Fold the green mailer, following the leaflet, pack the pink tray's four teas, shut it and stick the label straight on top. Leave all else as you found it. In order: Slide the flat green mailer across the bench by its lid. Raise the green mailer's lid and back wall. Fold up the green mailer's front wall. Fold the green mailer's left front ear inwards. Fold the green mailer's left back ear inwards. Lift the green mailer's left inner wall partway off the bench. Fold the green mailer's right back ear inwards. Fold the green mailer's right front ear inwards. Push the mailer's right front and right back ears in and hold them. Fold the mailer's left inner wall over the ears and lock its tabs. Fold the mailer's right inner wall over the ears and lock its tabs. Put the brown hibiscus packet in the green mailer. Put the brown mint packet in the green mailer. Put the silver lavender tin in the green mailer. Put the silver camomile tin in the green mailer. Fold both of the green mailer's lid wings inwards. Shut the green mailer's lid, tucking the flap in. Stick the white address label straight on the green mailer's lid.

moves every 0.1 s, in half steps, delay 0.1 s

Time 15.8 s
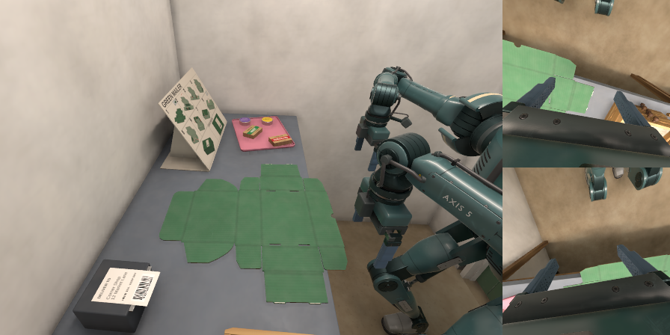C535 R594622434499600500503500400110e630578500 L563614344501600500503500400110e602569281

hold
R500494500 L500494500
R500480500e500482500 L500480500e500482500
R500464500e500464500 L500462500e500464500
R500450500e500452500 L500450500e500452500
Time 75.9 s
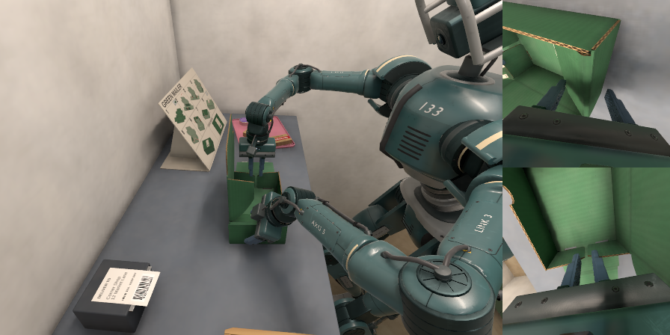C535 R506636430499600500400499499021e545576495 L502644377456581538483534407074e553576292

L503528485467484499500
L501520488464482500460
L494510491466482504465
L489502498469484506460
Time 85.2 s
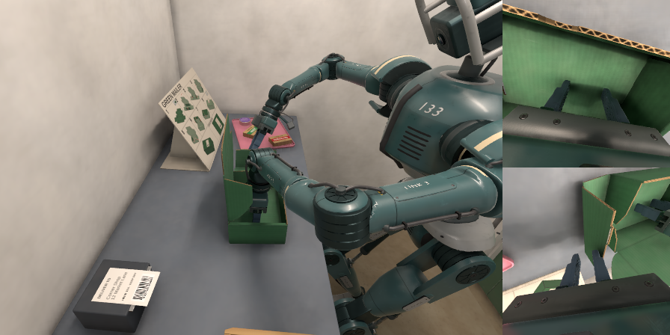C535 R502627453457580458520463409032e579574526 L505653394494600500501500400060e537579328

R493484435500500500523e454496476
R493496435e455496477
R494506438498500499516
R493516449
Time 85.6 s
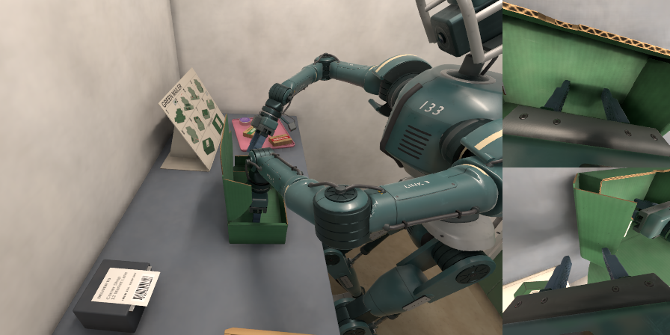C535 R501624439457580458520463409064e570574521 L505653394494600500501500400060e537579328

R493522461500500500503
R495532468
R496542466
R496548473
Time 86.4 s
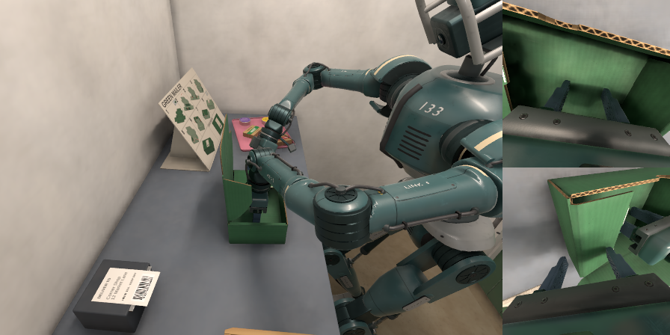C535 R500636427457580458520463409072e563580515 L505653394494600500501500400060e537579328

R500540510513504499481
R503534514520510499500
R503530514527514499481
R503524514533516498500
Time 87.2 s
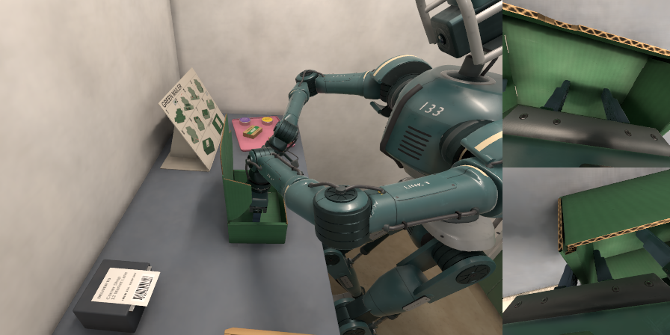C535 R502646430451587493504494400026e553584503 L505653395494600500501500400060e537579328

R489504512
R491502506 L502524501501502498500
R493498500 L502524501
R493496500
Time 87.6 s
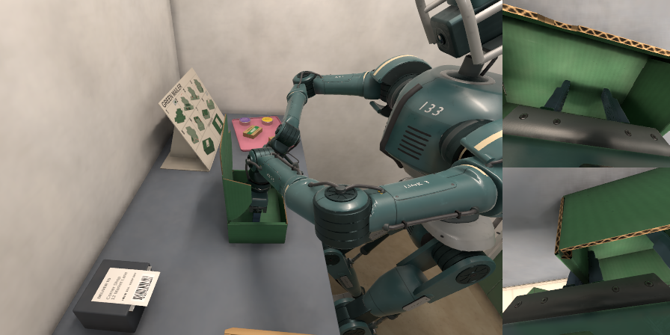C535 R501646432450587500500500400009e552584503 L505653395494600500501500400060e537579328

R493494500
hold
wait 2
R494506501500500500508
R495518504
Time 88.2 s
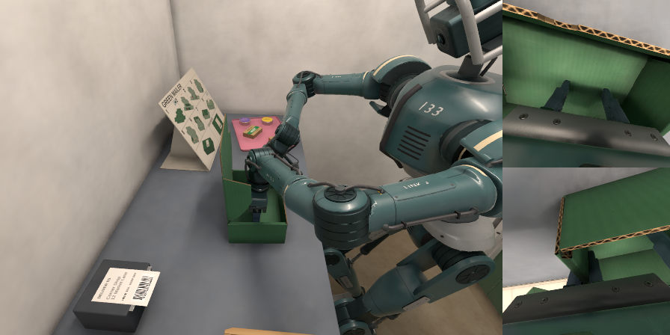C535 R501646432450587499501500400009e552584503 L505653395494600500501500400060e537579328

R497530505
R499540509501502498508
R500546510e501512498
R502548511
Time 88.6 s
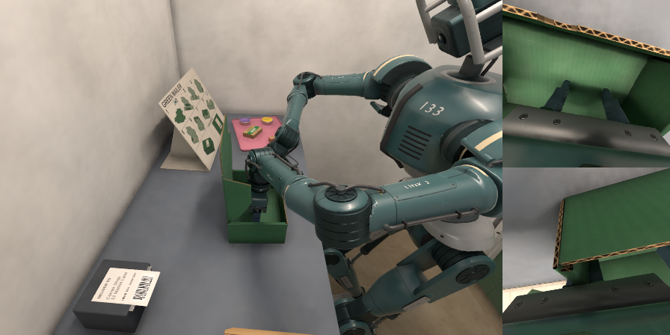C535 R501649432450587499501499400010e552585503 L505653395494600500501500400060e537579329

R502546511
hold
R499544512
hold
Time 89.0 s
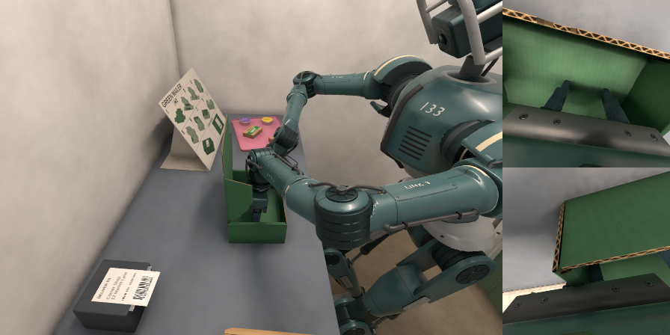C535 R501649432452588499501499400009e552585503 L505653395494600500501500400060e537579329

hold
R495522507502502504510
R493504503502502504516 L503518499
R492494502 L503494499
R491488499 L503468499500502500491
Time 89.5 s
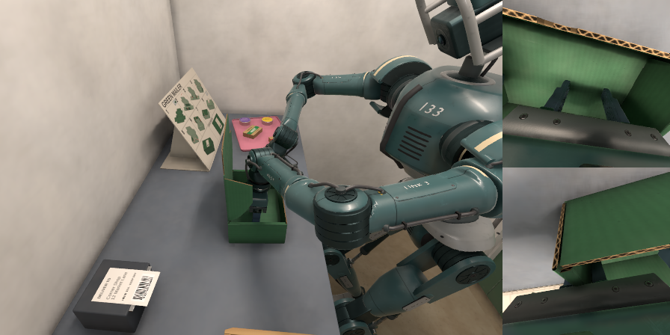C535 R502649432453588500500500400020e552584502 L505653395494600500501500400060e537579328

R494482498 L504452501
R499468497 L512450501
R507454500498500492500 L519440501e500462486
R513440499500500478500 L527422499
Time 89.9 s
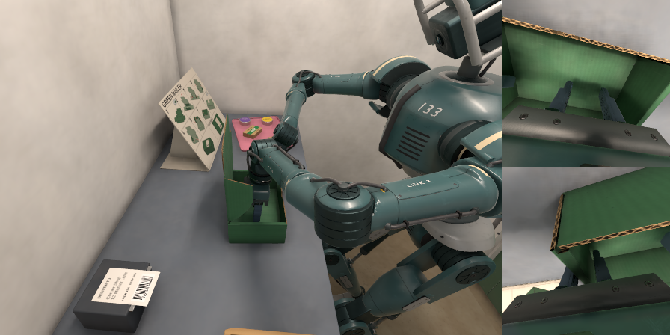C535 R501644432451587500500500400025e551581503 L507644395494600500500500400051e537573326

R518430498500500471500 L539414485
R519432496499500473500 L549420468500500500500
R517452504500500483500 L551434443
R514470515500502493500 L551446426499500502500
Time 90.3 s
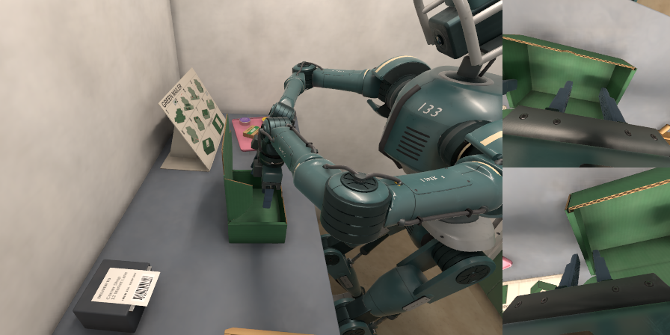C535 R504630432468595500500500400025e550574503 L515626391493600500500500400051e539565316

R520472528498512499500 L543456413e540470409
R525464541496528499500 L534460407
R529468556491550499500 L529462404500500500500
R530480566489568498536 L529464404
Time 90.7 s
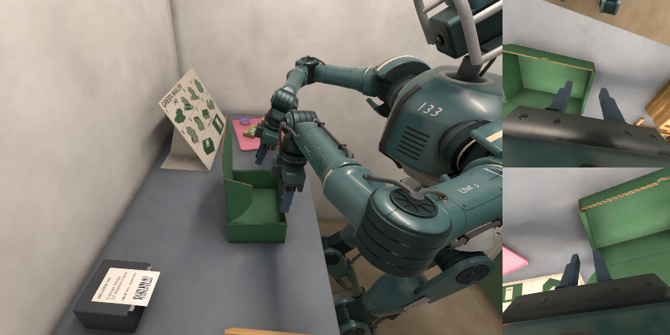C535 R509623439469595502487498401025e555571509 L524617373492600500500500400051e549560298

R531496572489576498500 L529462404
R527508574489578498540 L529462404499500502500
R526514576488578497540 L528464405
R526512576488578497500 L525468413
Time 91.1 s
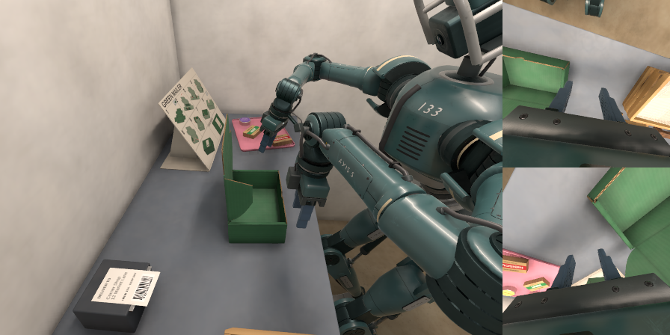C535 R514623454474596509437491423052e564572517 L530609353491600501500501400051e564559281

R527512574489578498500 L518474435e560494458
R526512576488578499500 L512484457
R526514576488578499500e558492535 L505492479
R526512576488578497500
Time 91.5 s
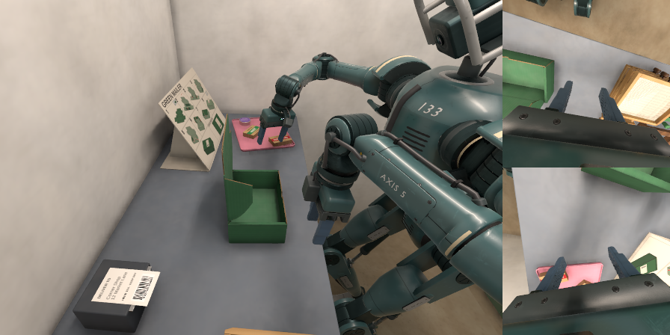C535 R519625467481597513408487462079e573573523 L534604341491600500500500400051e573558275

R524512575488578497500
R526512576489578498500
R527512574489578498500
R527512574488578499500
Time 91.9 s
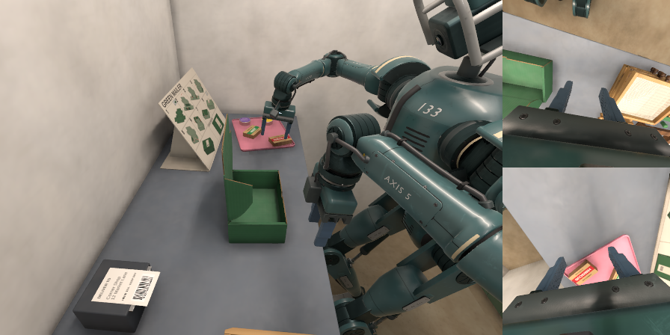C535 R524628483490599512402488518079e585572529 L534604341491600500500500400051e574558275

R527512574488578499500
R526512576489578498500
R524510572488576497500
R523510566489570498500
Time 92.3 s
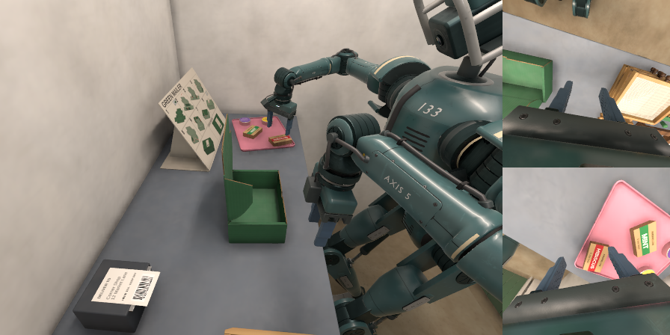C535 R529630499497600506427494568079e597571532 L534604341491600500500500400051e574558275

R518508551493552500500
R512506532496534499500
R504502515498516499500
hold
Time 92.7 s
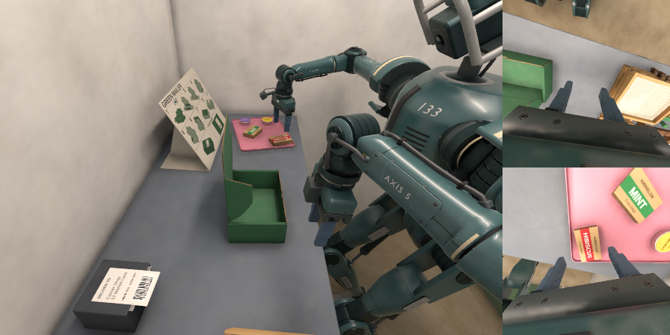C535 R533632510500600500460500591079e605569534 L534604341491600500500500400051e574558275

R500500500500500500500
R500500500
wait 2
R502500501 L503500499
R502498501 L503498499
hold
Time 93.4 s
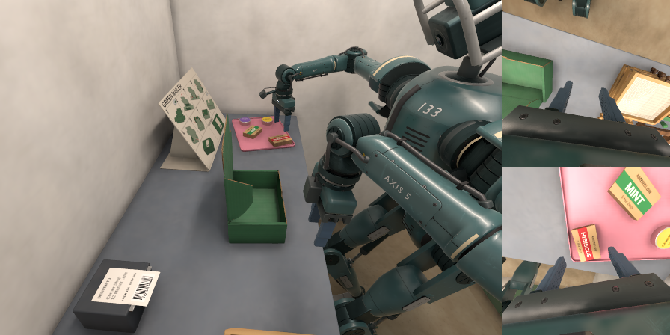C535 R533632511500600500462500592079e605569534 L534604341491600500500500400051e574558275

hold
hold
R500514500
R502534501
R504562501
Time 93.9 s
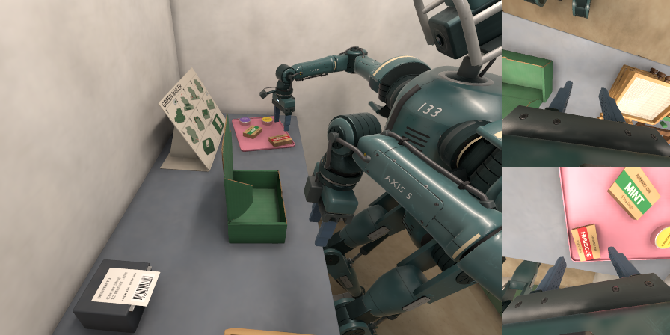C535 R533633511500600500462500592079e605569534 L534603341491600500500500400051e574558275

R503578502
R502570501
R502548501
R502522501
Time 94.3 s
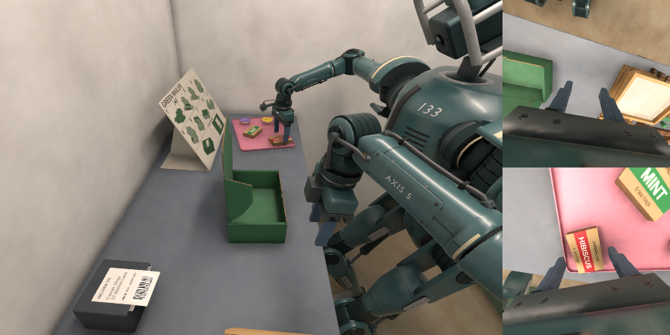C535 R534647511500600500462500592079e603571533 L534603341491600500500500400051e574558275

R500506500
hold
R500500500500500500497
R500500500
hold
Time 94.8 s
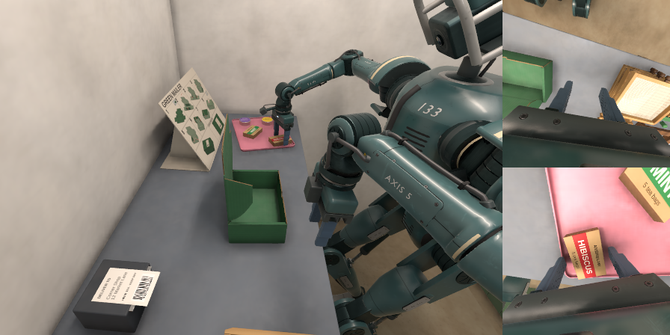C535 R534649511500600500462500592076e603571533 L534603341491600500500500400051e574558275

R500500500500500500497
hold
R500500500500500500497
hold
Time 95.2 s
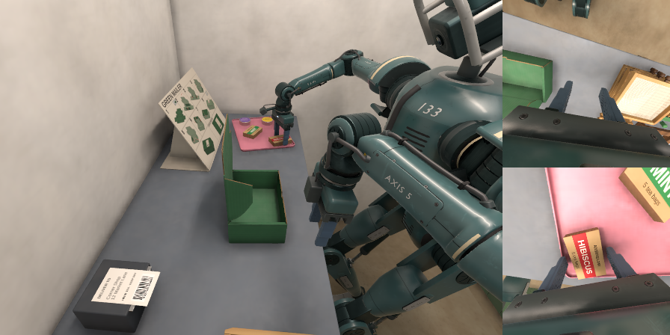C535 R534649511500600500462500592070e603571533 L534603341491600500500500400051e574558275

R500500500500500500497
hold
R500500500500500500497
hold
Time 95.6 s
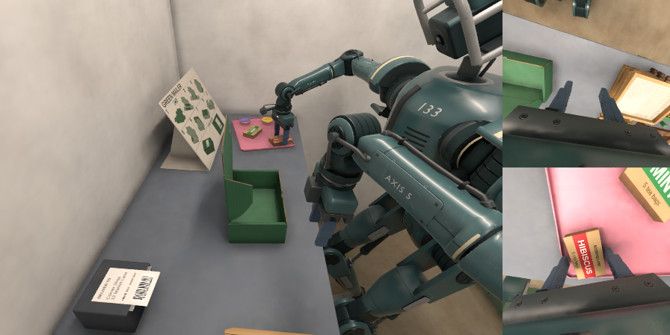C535 R534649511500600500462500592067e603571533 L534603341491600500500500400051e574558275

R500500500500500500497
hold
R500500500500500500497
hold
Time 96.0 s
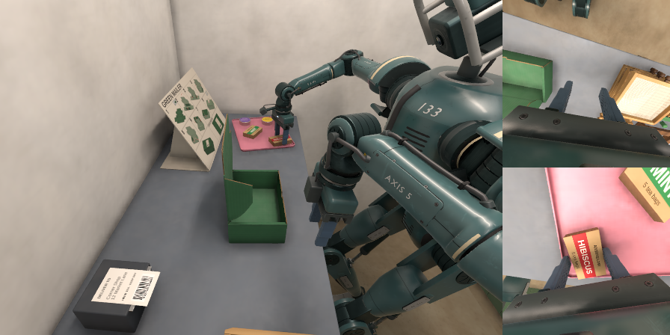C535 R534649511500600500462500592058e603571533 L534603341491600500500500400051e574558275

R500500500500500500497
hold
R500500500500500500497
hold
hold
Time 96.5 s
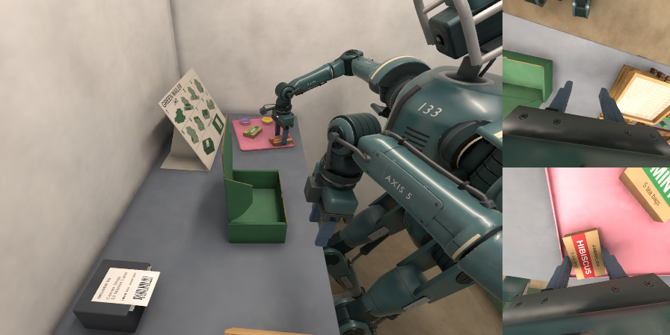C535 R534649511500600500462500592055e603571533 L534603341491600500500500400051e574558275

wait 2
R500482500
R500456500500498500500
R498416496500494500500
R494392484500486500500
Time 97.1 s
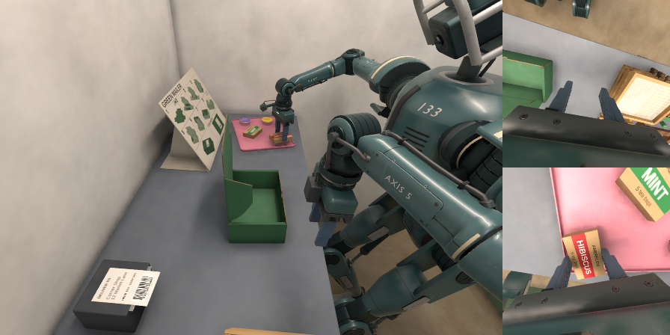C535 R534640511500600500460500592055e605570534 L534603341491600500500500400051e574558275

R482398449500470500500
R468424408500456500500e437502493
R457458379501450498500e408504486
R452482368498448499500
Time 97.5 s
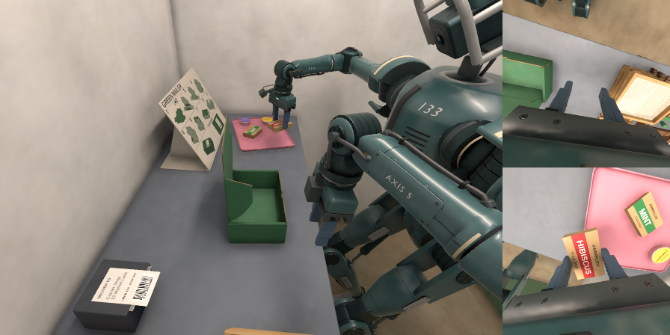C535 R528623494500600500437499578055e595570532 L534603341491600500500500400051e574558275

R451496362498448499500
R451500362500450500500
R451500362500450500500
R453498364500450500500e388506426
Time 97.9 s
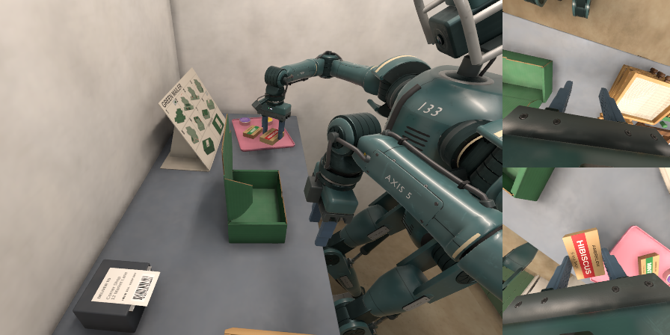C535 R519623466500600501413500550055e570573521 L534603341491600500500500400051e574558275

R458496360497448501500e397502417
R466498358497448501500e405502409
R477502356500448500500e413504400
R487504356500452500500e422500391
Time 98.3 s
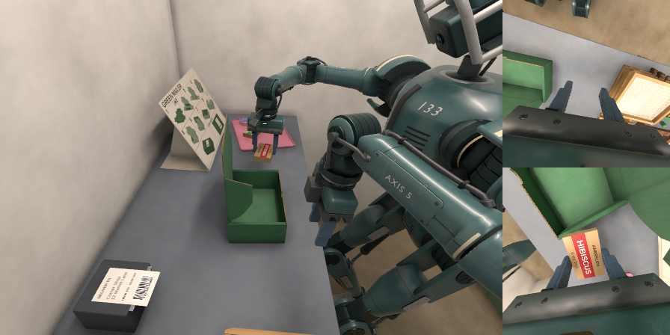C535 R512622440500600500402500519055e554573508 L534604341491600500500500400051e574558275

R493504355499462502500
R494504356499476502500
R495504358499488502500
R495504368
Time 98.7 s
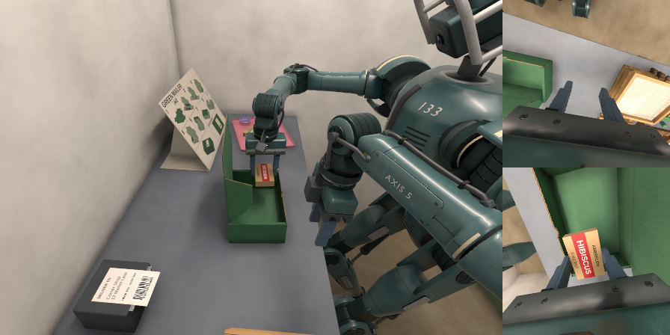C535 R511623406500600501400500494055e538573477 L534603341491600500500500400051e574558275

R495504400
R498502436
R499500470
hold
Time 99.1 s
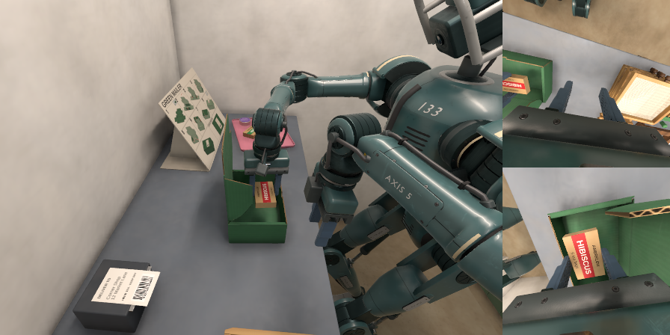C535 R511624391500600501400500494055e535573463 L534603341491600500500500400051e574558275

hold
R499500502
hold
hold
R500514500
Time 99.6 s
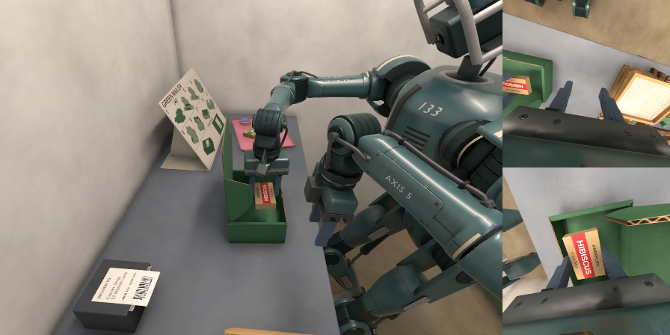C535 R511624391500600500400500494055e535573463 L534603341491600500500500400051e574558275

R500530500
R500556500
R500576500
R502588501
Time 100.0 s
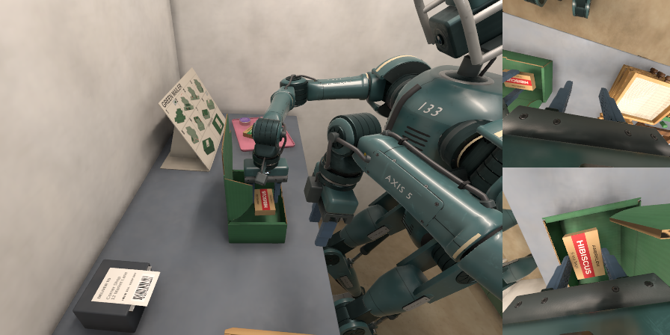C535 R511634391500600500400500494055e535578463 L534603341491600500500500400051e574558275

R502584501
R500566500
R500542500500500500509
R500520500
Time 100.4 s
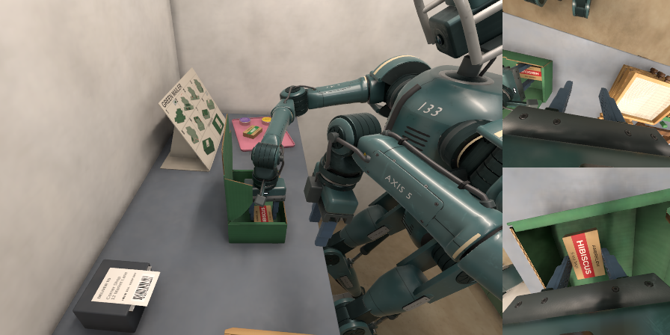C535 R511648391500600500400500494057e537585462 L534603341491600500500500400051e574558275

hold
hold
R500496500
R500480500
R500456500
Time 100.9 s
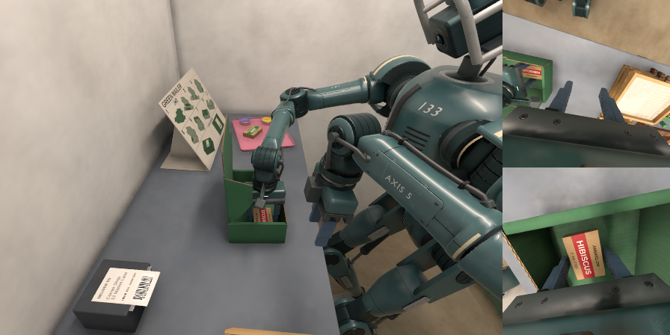C535 R511649391500600500400500494064e537586462 L534603341491600500500500400051e574558275

R498416503
R500388514
R501392552
R503418594500500500510
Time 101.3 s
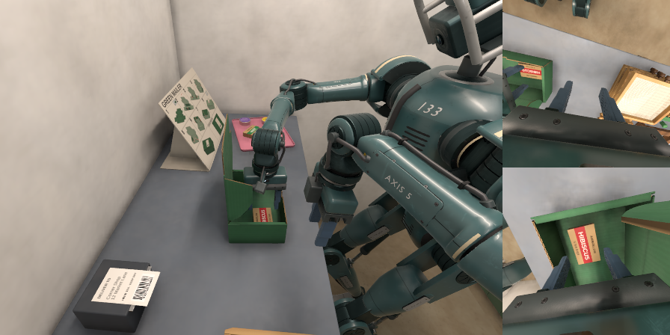C535 R511633392500600500400500494064e535578464 L534603341491600500500500400051e574558275

R504456626501502498500
R505484642501504498514
R506500647501510498500
R505502649500518500500
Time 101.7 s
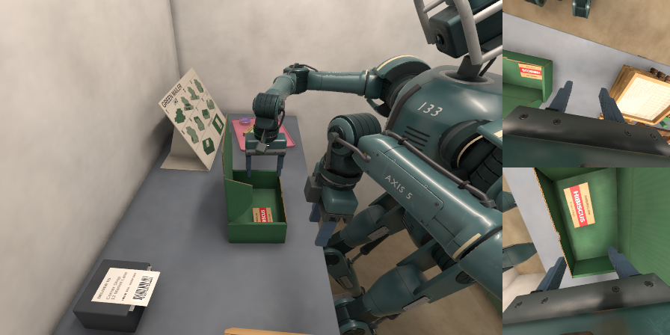C535 R511622419499600500400499496079e543573492 L534603341491600500500500400051e574558275

R503502648500522500500
R500506645501524498500
R496510645501524498500
R491514644501522498500
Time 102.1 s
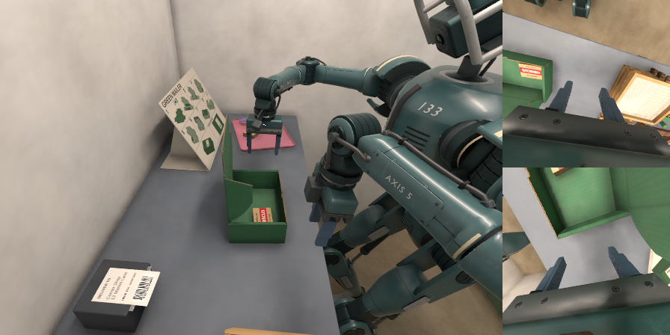C535 R511623450500600500401500512079e559573513 L534603341491600500500500400051e574558275

R487516646500522500500
R489518645500524500500
R489518645500524500500
R487518644503522499500
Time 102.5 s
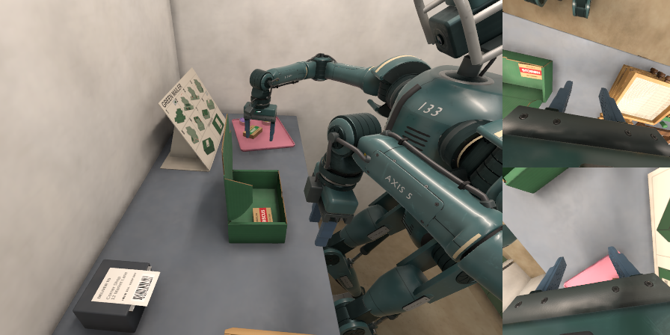C535 R508626480500600499404500529079e573573523 L534603341491600500500500400051e574558275

R486518645503522499500
R487518644500522500500
R489516640500522500500e518492510
R490516629502518501500
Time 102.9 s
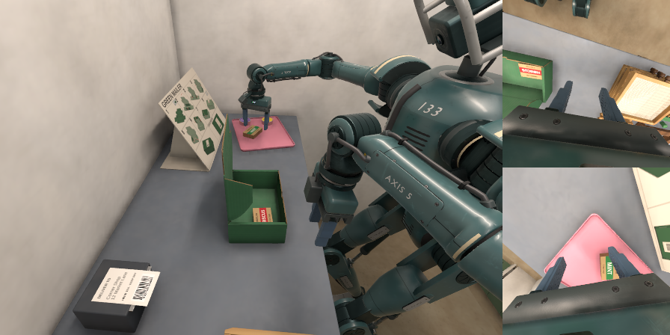C535 R505630506500600499409500542079e579573526 L534603341491600500500500400051e574558275

R490510597502510501500
R493508563
R494504530
hold
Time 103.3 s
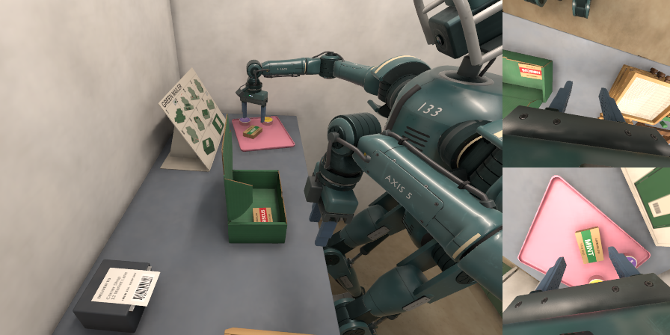C535 R503632529500600500413500549079e579573526 L534603341491600500500500400051e574558275

hold
hold
hold
R500514500
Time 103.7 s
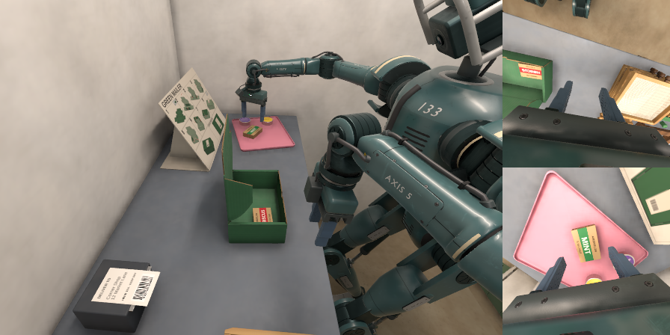C535 R503632529500600500413500549079e579573526 L534603341491600500500500400051e574558275

R500532500
R502560501
R500578500500502500500
R502570501
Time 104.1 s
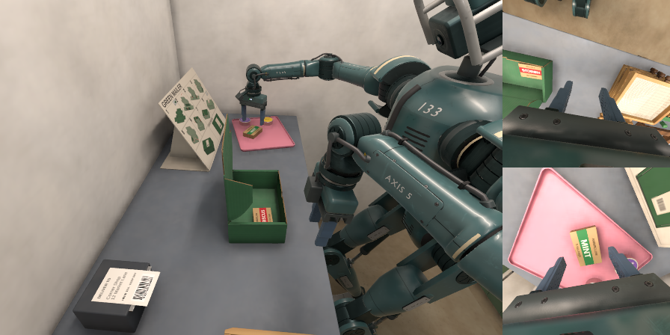C535 R503641529500600500413500549079e578576525 L534603341491600500500500400051e574558275

R500548500
R500522500
R500508500
hold
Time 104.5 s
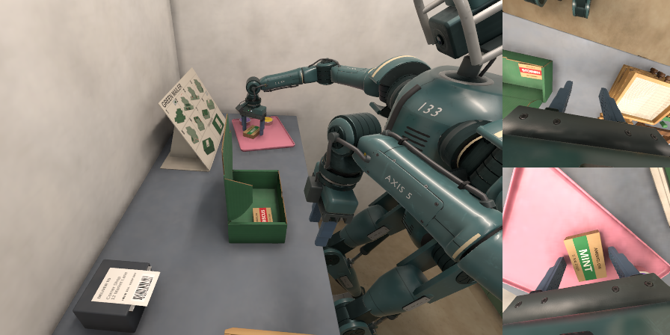C535 R503650529500600500413500550079e577578525 L534603341491600500500500400051e574558275

R500500500500500500497
hold
hold
R500500500500500500497
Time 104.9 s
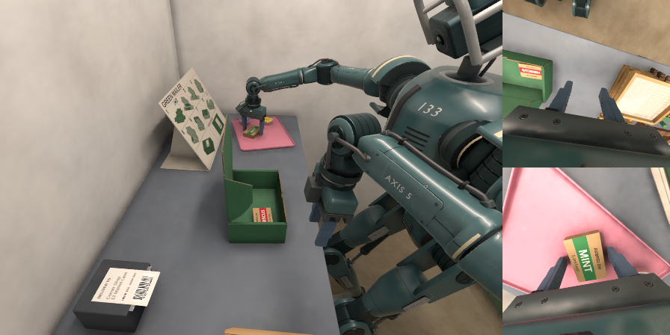C535 R503650529500600500413500550076e577578525 L534603341491600500500500400051e574558275

hold
R500500500500500500497
hold
R500500500500500500497
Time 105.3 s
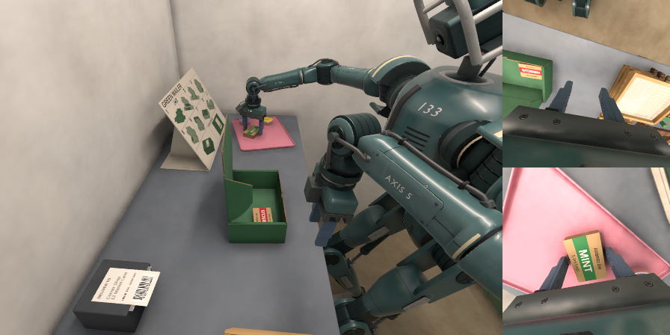C535 R503650529500600500413500550070e577578525 L534603341491600500500500400051e574558275

hold
R500500500500500500497
hold
R500500500500500500497
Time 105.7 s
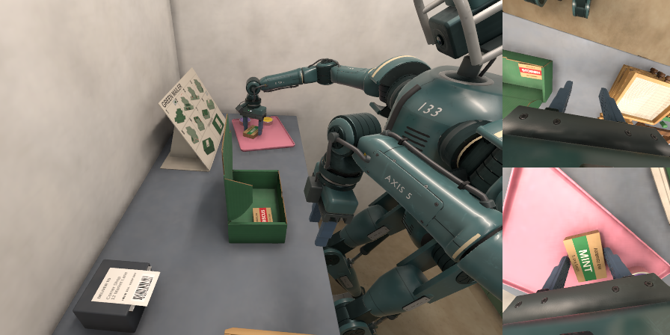C535 R503650529500600500413500550064e577578525 L534603341491600500500500400051e574558275

hold
R500500500500500500497
hold
R500500500500500500497
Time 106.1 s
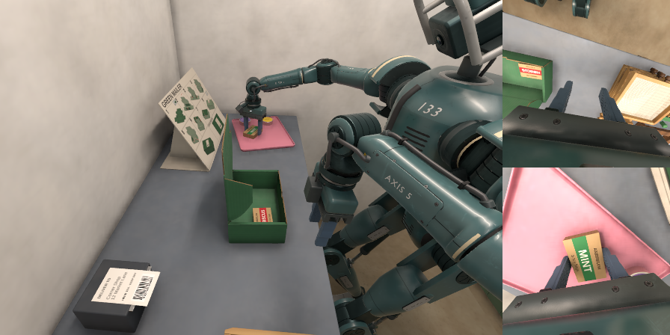C535 R503650529500600500413500550058e577578525 L534603341491600500500500400051e574558275

hold
R500500500500500500497
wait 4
R500482500
R500458500
